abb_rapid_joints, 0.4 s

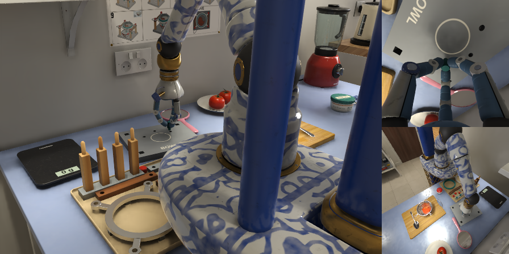R joints 27 52 13 93 -16 38 -3, 540 -153 61, 0 1 -100, 100 -5 0, 10, tips 0 -12 146, 11 6 146, -12 8 146. Torso joints 567. Base. Camera -299 485 526, 69 -60 -42, -65 -76 1
MoveAbsJ [27.0,51.6,12.7,92.9,-15.6,37.6,-3.4], vmax, fine, tool0;
g_MoveTo 10.0;
Set_thumb [0.0,-11.9,145.9];
Set_index [10.9,6.4,146.0];
Set_middle [-12.3,7.7,146.0];
Set_torso [566.6];
Set_base [0.0,0.0,0.0];

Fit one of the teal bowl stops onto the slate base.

MoveAbsJ [27.3,53.4,12.6,89.6,-15.7,38.5,-4.3], vmax, fine, tool0;
g_MoveTo 0.0;
Set_thumb [0.0,1.3,138.7];
Set_index [-5.5,-3.1,135.6];
Set_middle [5.0,-2.9,135.6];
Set_base [-0.2,-0.1,0.0];
